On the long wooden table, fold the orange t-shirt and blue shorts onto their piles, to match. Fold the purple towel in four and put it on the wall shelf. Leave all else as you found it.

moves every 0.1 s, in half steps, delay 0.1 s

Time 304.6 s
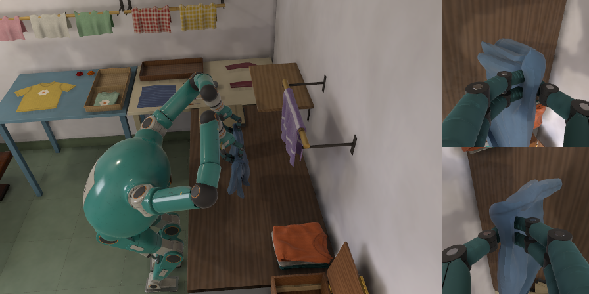C542 R500771528541591502409541494004t500481644i512502646m488501646e473747459 L498772575541591502591459506004t500527644i512506644m488505644e458746641

B486533510
B486535510
B486536511
B485537511
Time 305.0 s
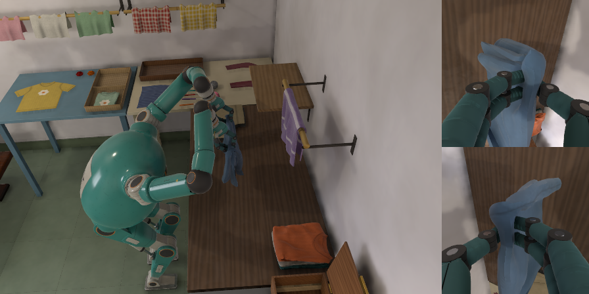C542 R493771546541591504409541491004t500481644i512502646m488501646e468747477 L490772593540591503591459509004t500527644i512506644m488505644e447746658

B485537511
B484538511
B484539511
B484539512
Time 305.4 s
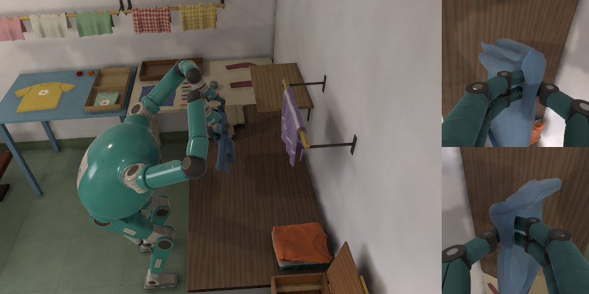C542 R486771563541591505409541489004t500481644i512502646m488501646e463747491 L481772610540591504591459512004t500527644i512506644m488505644e438746671

B484540512
B484540512
B484540512
B484540512
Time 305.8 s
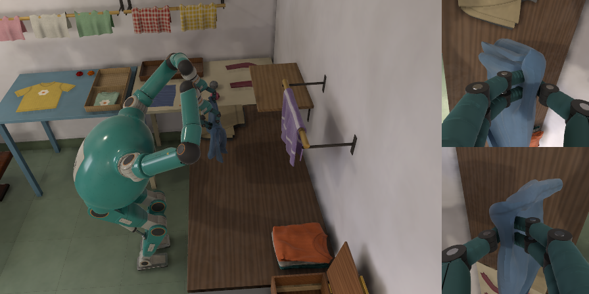C542 R475771586540591506410541485003t500481644i512502646m488501646e454747515 L468772633540591506590459515004t500527644i512506644m488505644e421746694

B484539511
B484538511
B485537511
B485536511
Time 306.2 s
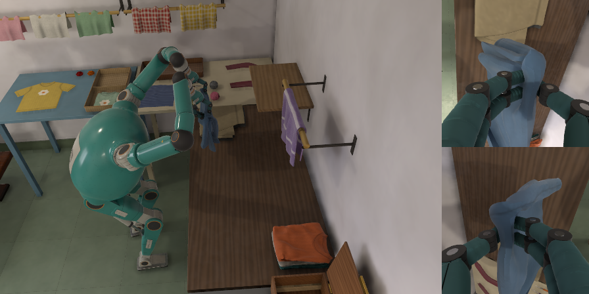C542 R465770605540591508411541482003t500481644i512502646m488501646e447747533 L457771652540591507590459518004t500527644i512506644m488505644e408746711

B485535510
B486533510
B487532509
B488530509
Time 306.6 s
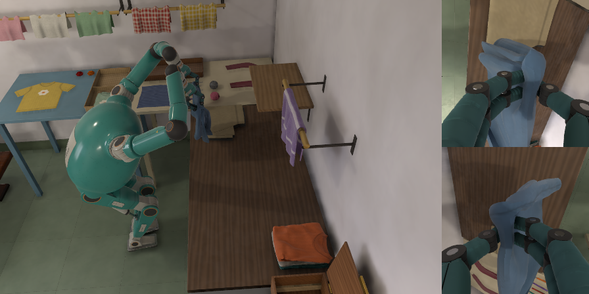C542 R456770622540591509411541479003t500481644i512502646m488501646e440747549 L446771668540591508589459521004t500527644i512506644m488505644e395746726

B489529508
B490526508
B490524507
B491522507
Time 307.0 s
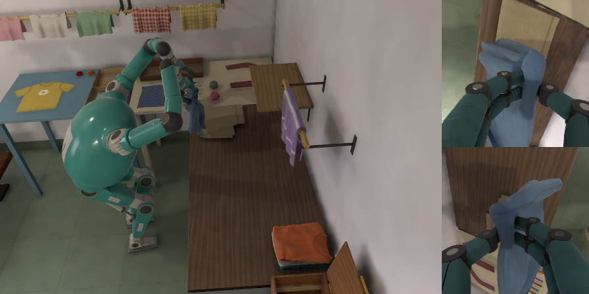C542 R449770634540591510412541477003t500481644i512502646m488501646e435747559 L438772680540591509588459523004t500527644i512506644m488505644e387746735

B492520506
B493517505
B494514504
B495512503
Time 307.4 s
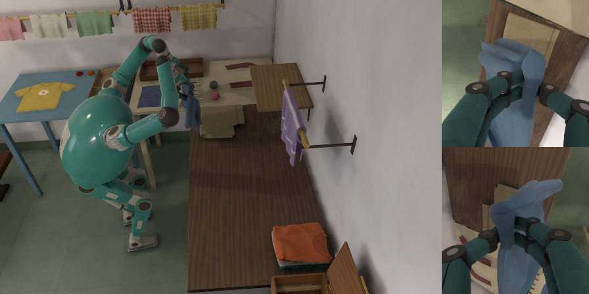C542 R443770642540591510412541476003t500481644i512502646m488501646e430747569 L432772688539591510588459524004t500527644i512506644m488505644e379746743

B497509503
B498507502
B498504501
hold
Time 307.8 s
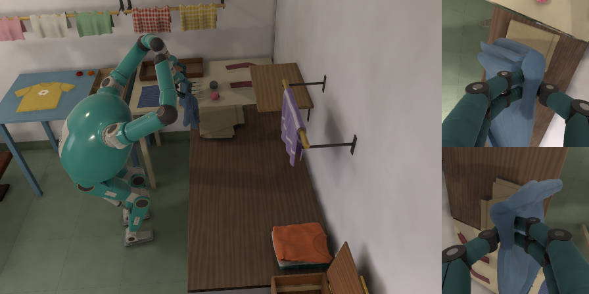C542 R441771646539591511412541475003t500481644i512502646m488501646e428747573 L429772692539591510588459525004t500527644i512506644m488505644e376746747

hold
hold
hold
hold
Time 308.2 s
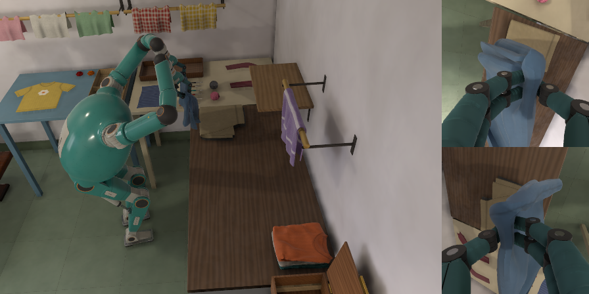C542 R441771646539591511412541475003t500481644i512502646m488501646e428747573 L429772692539591510588459525004t500527644i512506644m488505644e375746748

hold
hold
hold
hold
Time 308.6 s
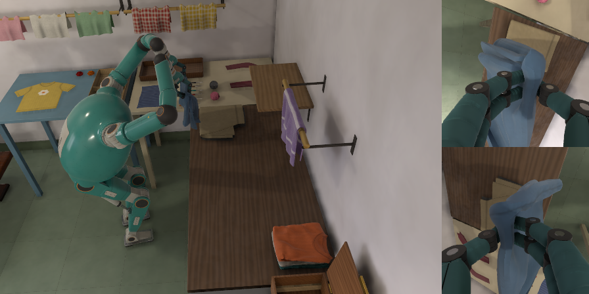C542 R441771646539591511412541475003t500481644i512502646m488501646e428747573 L429772692539591510588459525004t500527644i512506644m488505644e375746748

hold
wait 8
R501500502 L501500502
R504500502 L505500503
R508498507500502497500 L511498507500502497500
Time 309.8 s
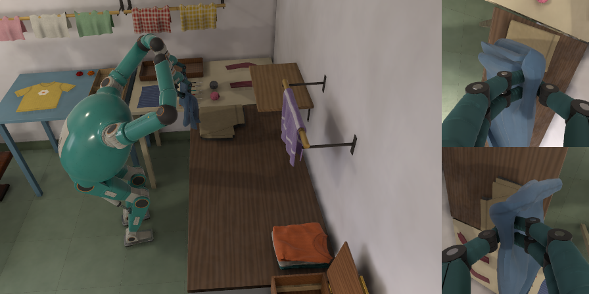C542 R441771646539591511412541475003t500481644i512502646m488501646e428747573 L429772692539591510588459525004t500527644i512506644m488505644e375746748

R512498509 L515498509
R517498512502502496500 L520498512502502496500
R521498514501504494500 L527498515501502494500
R526498517501504494500 L533498520501504494500
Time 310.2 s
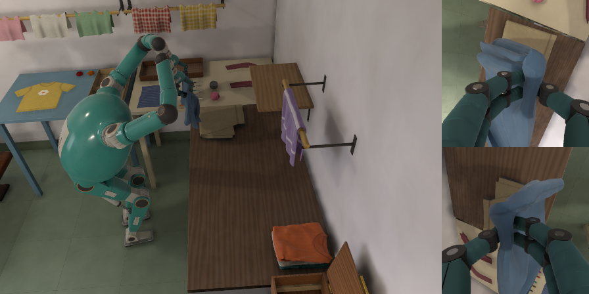C542 R443770648541591511413543476003t500481644i512502646m488501646e428747575 L432771694541591510588458523004t500527644i512506644m488505644e375747748

R529498521502504493500 L537498522502504493500
R534498521503504490500 L543496522501504492500
R534498521501504492500 L544498521501506492500
R537498522501504492500 L547498524501506492500
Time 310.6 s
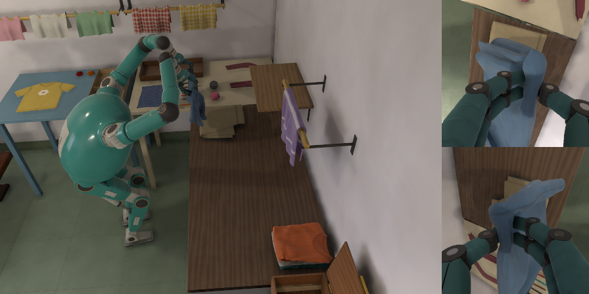C542 R451770653547588510414548480003t500481644i512502646m488501646e430748580 L442771699546588509586453520004t500527644i512506644m488505644e376750750

R537498522503504490500 L546498523503504490500
R539498520503506490500 L546498523503504490500
R540500519501506492500e501498517 L546498520501504492500
R539500518501504492500 L548498519501504492500
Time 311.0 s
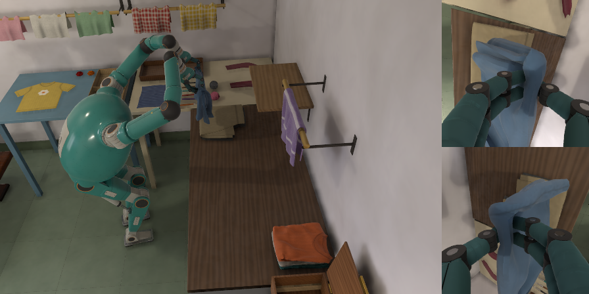C542 R460770657552585509417553484004t500480644i512502646m488501646e430748584 L452771704551585509584448516004t500527644i512506644m488505644e378752750

R539498518503504490500 L546500517501504492500
R539500518503504490500 L545500516501504492500
R540500515501502492500 L545500516501504489500
R538500513501502492500 L547500514501504489500
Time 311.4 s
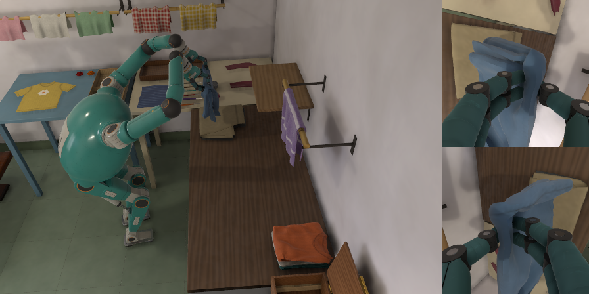C542 R469770661557582508419558487004t500480644i512502646m488501646e431749588 L462771708556582508581443513004t500527644i512506644m488505644e380754749

R540500512501504492500 L548500513501502492500
R543500512501504492500 L550500512501502492500
R544500511503502490500 L549500510501504492500
R547504511503502490500 L551502511500504490500
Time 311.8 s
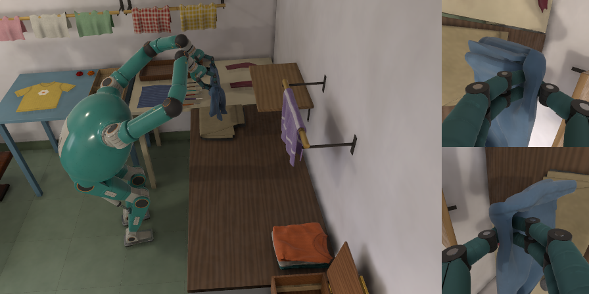C542 R478770664562578507422562489004t500480645i512502645m488501646e432750591 L473771711561579507578438511004t500527644i512506644m488506644e384756747

R549506510501504489500 L554506511501502489500e513508487
R551510511501504489500e501506514 L557510511501502489500e515508486
R550510512501502489500 L556508510501504489500
R547510509501502492500 L552510508500502490500
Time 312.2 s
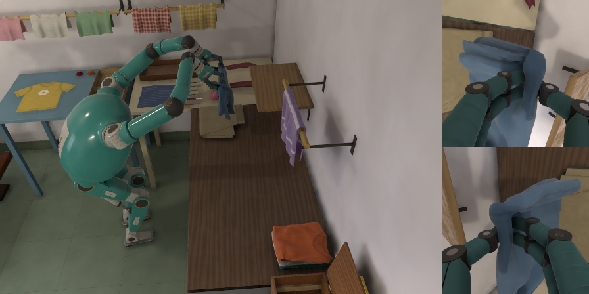C542 R489771666567574506427568492003t500480645i512501645m488500646e433752595 L485772713567574506574433509004t500527644i512506644m488506644e387758743

R545516508501502492500 L549514507500502490500
R538516506501502492500 L542518505501502492500
R531516504 L534518504
R522518503500500497500 L524518502499500496500
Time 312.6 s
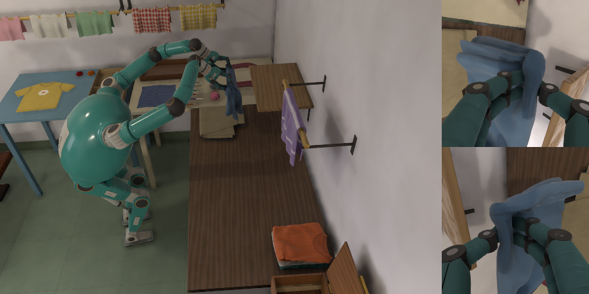C542 R498775667571570505430571493003t500480645i512501645m488500646e434756597 L495776715571570505570429507004t500527644i512506644m488506644e391762740

R517524502 L517524502
R512532503 L514532502
R511540501 L511538501
R510544500 L510542500
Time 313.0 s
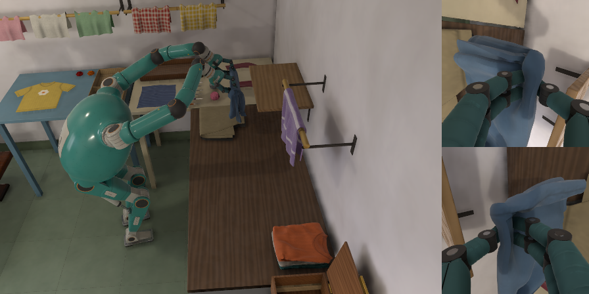C542 R502781668572569505431572493003t500480645i512501645m488500646e436759597 L499782715572570505569428508004t500527644i512506644m488506644e393765740

R507544499 L507542499
R504538499 L504540499
R503536500 L503536500
R500528500 L501528502
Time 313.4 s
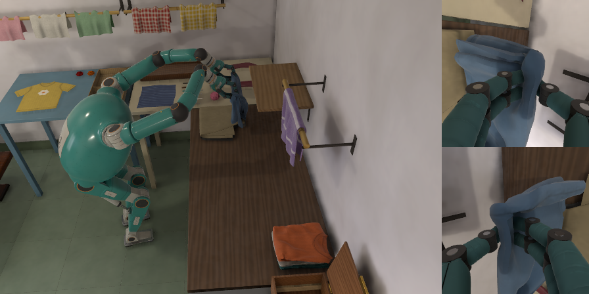C542 R504790668572569505431572493003t500480645i512501645m488500646e437763596 L501791715572569505569428507004t500527644i512506644m488506644e393770741

R500524500e501504492 L501524502
R500514500 L500514500
R500508500 L500508500
R500504500
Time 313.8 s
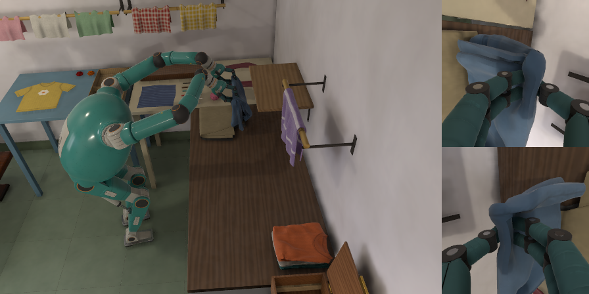C542 R504794668572569505431572493003t500480645i512501645m488500646e438764596 L501795715572569505569428507004t500527644i512506644m488506644e393771742

L500502500
hold
hold
hold
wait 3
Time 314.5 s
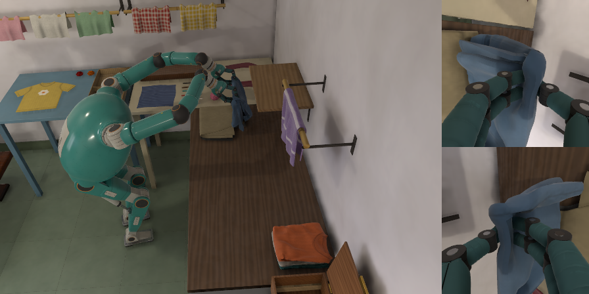C542 R504795668572569505431572493003t500480645i512501645m488500646e438764596 L501796715572569505569428507004t500527644i512506644m488506644e393771742

R500494500 L500494500
R500488500 L500488500
R503482500 L503480500
R507476499500500497500 L506476501502500499500
R510476500 L510476500
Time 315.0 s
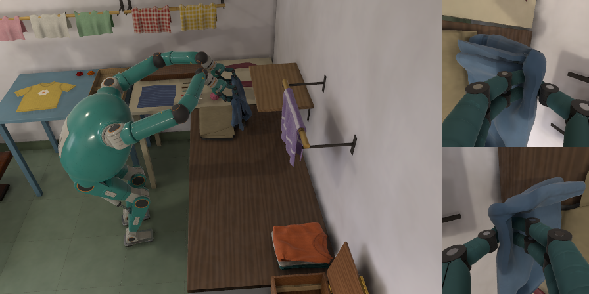C542 R504793668572569505431572493003t500480645i512501645m488500646e437764596 L501793715572569505569428507004t500527644i512506644m488506644e393770741

R511478501 L512478499500500497500
R514482502500500497500 L513482500
R514486502 L514486502500500497500
R517490502 L517490499
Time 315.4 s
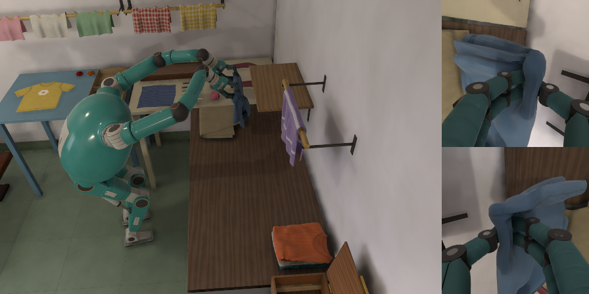C542 R507788668573568506432573493003t500480645i512501645m488500646e437762598 L504788715573569505568427507004t500527644i512506644m488506644e395769737

R518492501500500497500 L520492500500500497500
R521494501 L522494503
R524496502500500497500 L524496502500500497500
R518498501 L518496501
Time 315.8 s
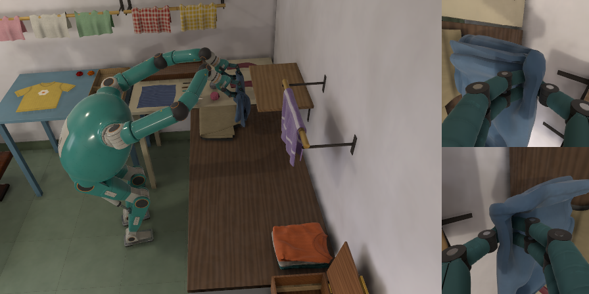C542 R511786668574567506433574493003t500480645i512501645m488500646e437762600 L508787716573568505567427507004t500527644i512506644m488506644e397769733

R511498501 L511498501
R506498501 L506498501
hold
hold
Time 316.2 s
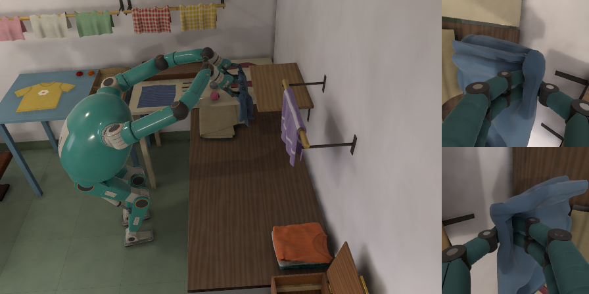C542 R514786668574567506433574493003t500480645i512501645m488500646e437763602 L511787716574567505567426507004t500527644i512506644m488506644e399769730

hold
hold
hold
hold
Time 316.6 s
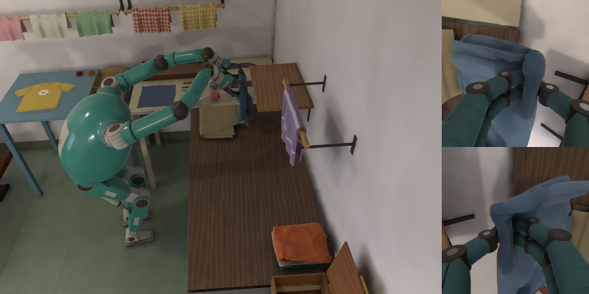C542 R514786668574567506433574493003t500480645i512501645m488500646e437763602 L511787716574567505567426507004t500527644i512506644m488506644e399769730

hold
hold
hold
hold
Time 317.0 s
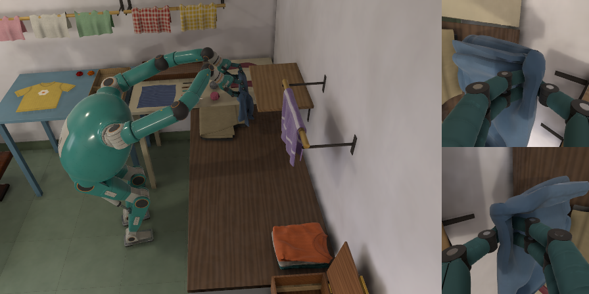C542 R514786668574567506433574493003t500480645i512501645m488500646e437763602 L511787716574567505567426507004t500527644i512506644m488506644e399769730

hold
hold
hold
hold
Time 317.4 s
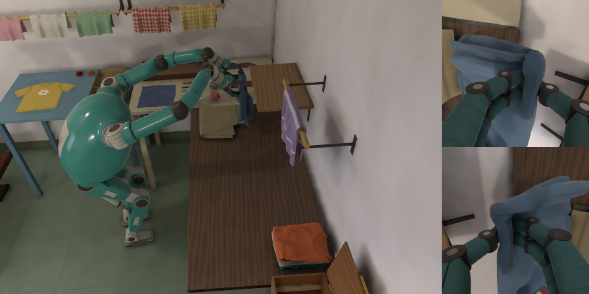C542 R514786668574567506433574493003t500480645i512501645m488500646e437763601 L511787716574567505567426507004t500527644i512506644m488506644e399769730

hold
hold
hold
hold
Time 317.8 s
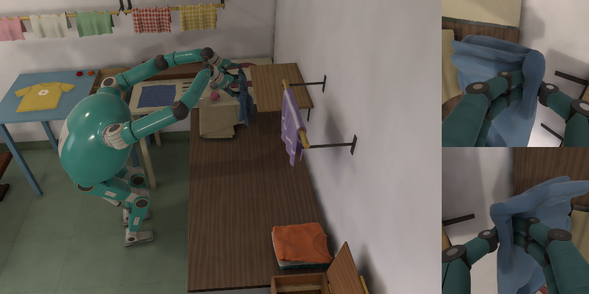C542 R514786668574567506433574493003t500480645i512501645m488500646e437763601 L511787716574567505567426507004t500527644i512506644m488506644e399769730

L500500500
R497502500 L497502500
R496504501 L497504500
R494508499 L496506501
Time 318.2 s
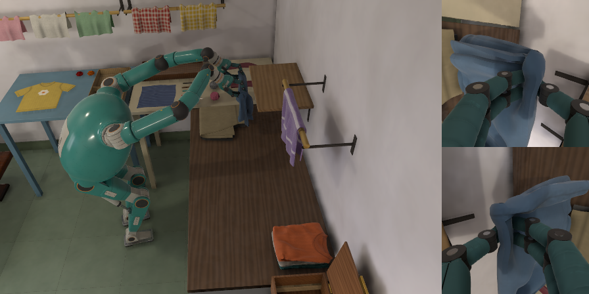C542 R514786669574567506433574493003t500480645i512501645m488500646e437763601 L511787716574567505567426507004t500527644i512506644m488506644e399769730

R493510498 L492508499
R492512499 L490512497
R489514499 L489514499
R486516498 L487516500
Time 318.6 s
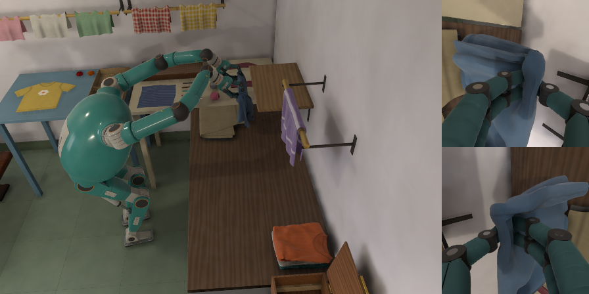C542 R513788668574567506434574493003t500480645i512501645m488500646e437764600 L510789716574567505567426507004t500527644i512506644m488506644e398770733

R486518498 L486518498
R484520500 L484520500
R482522499 L482520499
R479524499 L479522499
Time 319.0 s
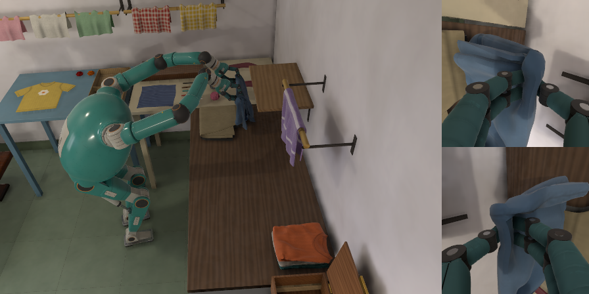C542 R509793668574567506434574493003t500480645i512501645m488500646e438766597 L506794715574567505567426507004t500527644i512506644m488506644e395772739

R479524499 L479522499
R478522497 L479522499
R478520497e500500487 L478522497
R478522497e500500487 L477522500499500498500
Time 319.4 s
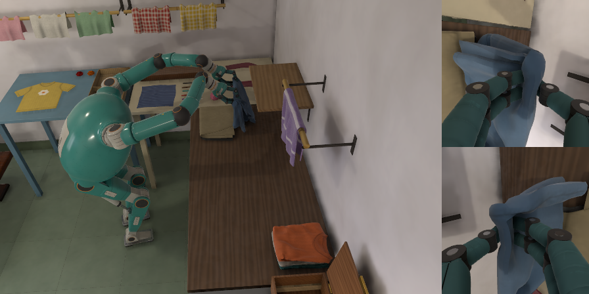C542 R504798668574567506434575493003t500480645i512501645m488500646e439767594 L502799715574567505567426507004t500527644i512506644m488506644e392774744

R476520498e501504489 L477520500
R476520498502500499500e503506490 L476520498
R476522498e501504489 L476522498502500499500
R478520497 L476520498
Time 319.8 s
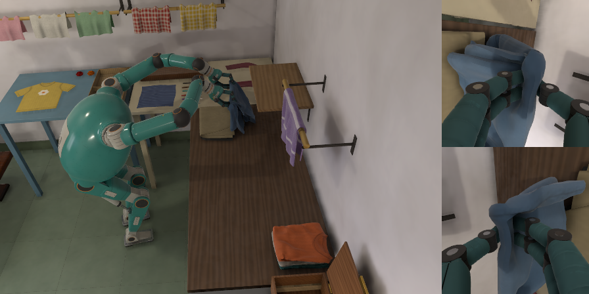C542 R499803668575566506434575494003t500480645i512501645m488500646e439768592 L496804715575566505566425507004t500527644i512506644m488506644e389776749

R476520498499500498500 L474520500
R474520500 L474520500499500498500
R473520498500500497500 L476520498e485504520
R475520497 L476518498500500497500e484500518
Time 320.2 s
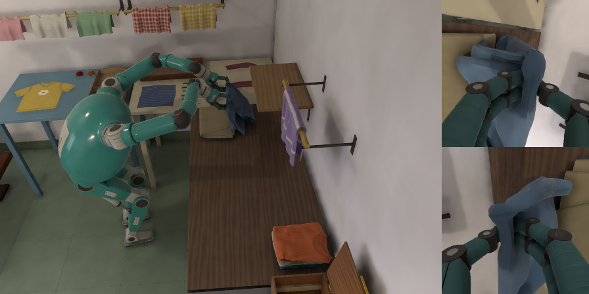C542 R494807667575565506435576493003t500480645i512501645m488500646e439768591 L491808715575566505565424507004t500527644i512506644m488506644e386777754

R475520497 L476518498
R475524497499500498500 L474524500
R476516498500500497500 L476516498500500497500
R476520498 L475520497
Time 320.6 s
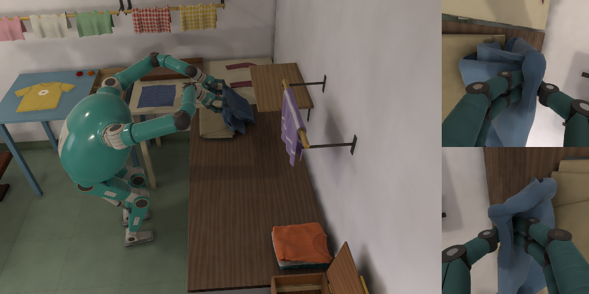C542 R489811667577564506437577493003t500480645i512501645m488500646e440770590 L486812714576564506564424507004t500527644i512506644m488506644e383778757

R476520498500500497500 L475520497500500497500
R476520498 L477520500
R473522498 L477520500499500498500
R476522498502500499500 L476520498
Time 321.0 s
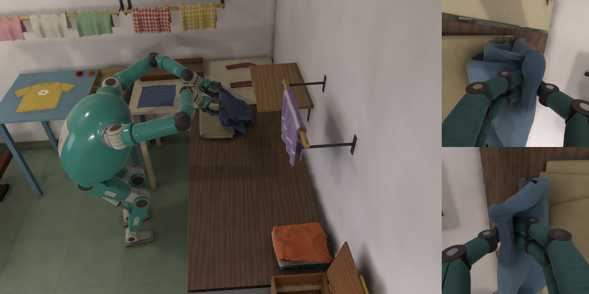C542 R483816666578563506438578493003t500480645i512501645m488500646e440772590 L481817714577563506563422507004t500527644i512506644m488506644e380780761

R476522498500500497500 L474522500500500497500
R476522498 L476522498
R476520498500500497500 L476522498500500497500
R476522498 L476522498
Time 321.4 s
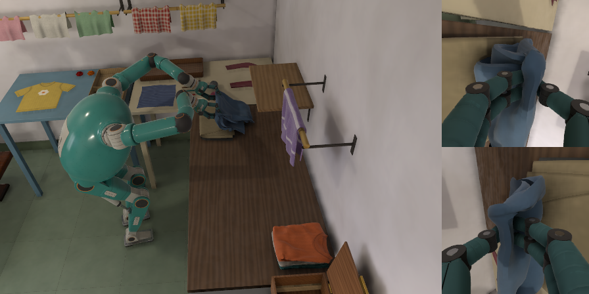C542 R479820666578562506439579493003t500480645i512501645m488500646e441773590 L476821714578562506562422507004t500527644i512506644m488506644e378782763

R476522498500500497500 L476520498500500497500
R476522498 L476520498e489502509
R475520497 L476520498500500497500
R475520497500500497500 L476520498
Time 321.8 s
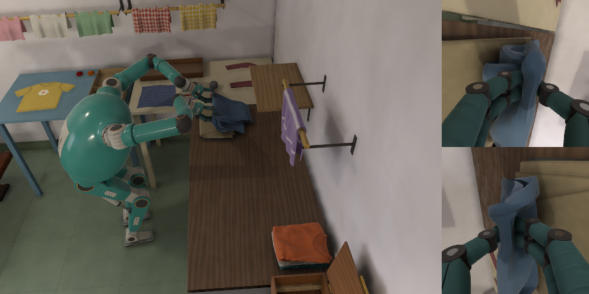C542 R474825666580560506440580494003t500480645i512501645m488500646e441776591 L471826713579561506560421507004t500527644i512506644m488506644e375784765

R473520498 L476522498500500497500
R474518500 L476518498
R476516498500500497500 L474516500
R478514497 L476514498499500498500
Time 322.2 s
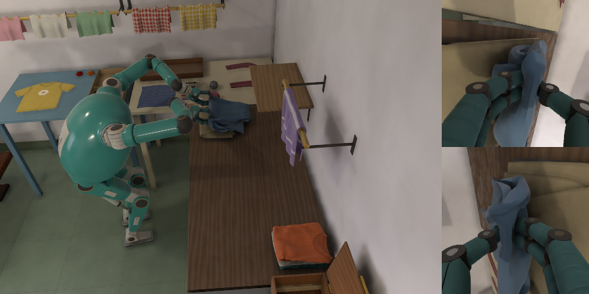C542 R468829666581559506441581494004t500480645i512501645m488501646e441779593 L465830713581559506559419506004t500527644i512506644m488506644e372787768

R478512497 L479512499
R480510498 L482512499500500497500
R482510499 L484510500
R484508500500500497500 L484508500
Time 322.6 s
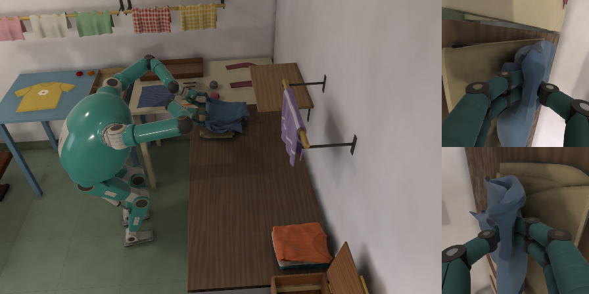C542 R463832665581558507442581494004t500480645i512501645m488501646e442780595 L460833712581558506557418506004t500527644i512506644m488506644e370789769

R489506499 L487506500
R492506499 L490504500
R494504499 L494502499
L497502500
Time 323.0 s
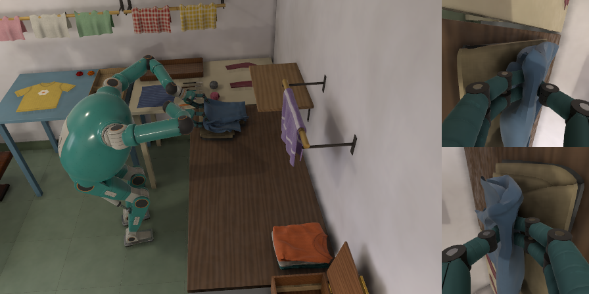C542 R461833665582557507443582494004t500480645i512501645m488501646e442781596 L458834712581558506557418506004t500527644i512506644m488506644e369789770

hold
hold
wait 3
R496500498 L496500498
R493502498 L493502498
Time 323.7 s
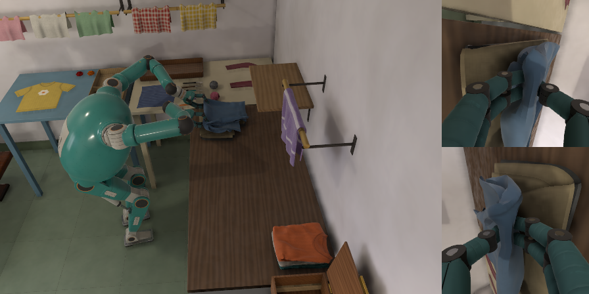C542 R461834665582557507443582494004t500480645i512501645m488501646e442781596 L458834712581558506557418506004t500527644i512506644m488506644e369789770

R490502497e500494503 L490502497
R490504497 L490502497e498496501
R490502497 L493502498e500494500
R492502496 L495502497
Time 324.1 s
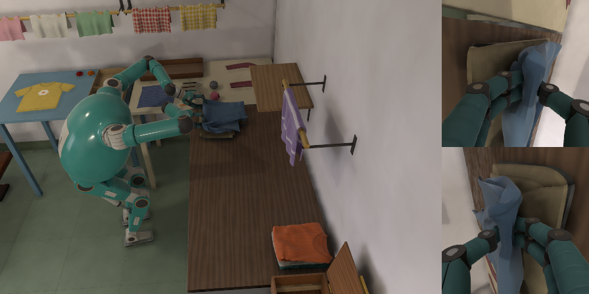C542 R459834665582557507443582494004t500480645i512501645m488501646e442781597 L456835712581558506557418506004t500527644i512506644m488506644e369789770

hold
L497500500
hold
hold
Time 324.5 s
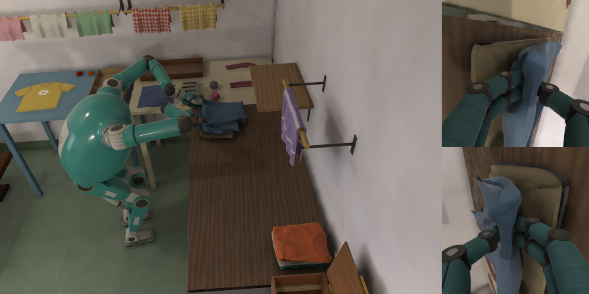C542 R458835664582557507443582494004t500480645i512501645m488501646e442781597 L455835711581558506557418506004t500527644i512506644m488506644e369789770

hold
R500498500t500520492m500485492 L501498502
R501496502t500513495i500497497m500495496 L503496500t500488497i500499499m500499499
R501494502t500499499i500515501m500515500 L503494500t500497500i500479503m500479503
R502494499t500489500i500521501m500523500 L502494499t500504501i500466503m500467503
R502494499t500486501i500526501m500521500 L501494502t500508502i500470502m500470502
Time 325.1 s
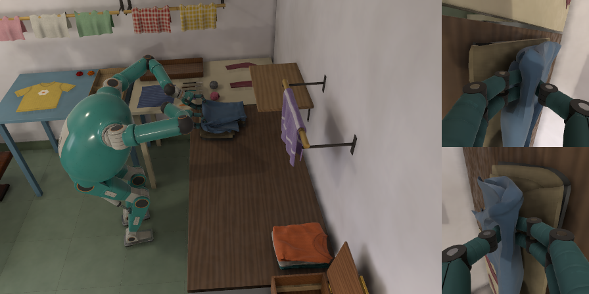C542 R459834664582557507443582494007t500481644i512505645m488505646e442781597 L456835712581558506557418506008t500524644i512500645m488499645e369789770

R503494500m500520500 L503494500t500507501i500480500m500480500
R503494500t500496500m500511500 Li500492500m500492500
R503494500t500499500i500504500 L502496499t500501500
Ri500501500 L503494500
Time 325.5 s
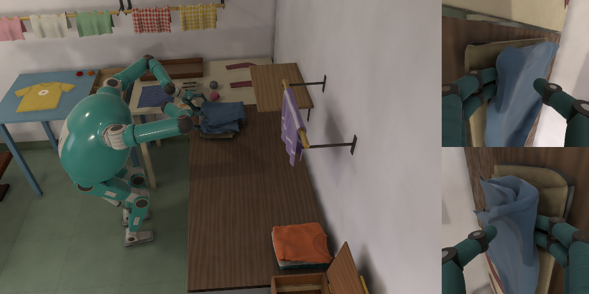C542 R459833664582557507443582494045t500468645i512530646m488530646e441780596 L456834712581558506557418506045t500532645i512470647m488470647e369788770

R503496500 L503494500
R503494500 L503496500
R503494500 L500496500
R501496502
